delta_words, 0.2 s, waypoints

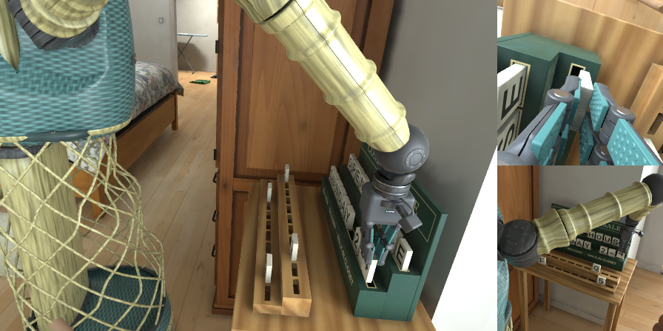R 278 422 566, 3 100 9, -100 2 6, 12. Base. Camera 581, 2 40 92, 100 -6 0

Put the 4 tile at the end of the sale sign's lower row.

R right 9 down 4 near 1 tipaway 0 close 4
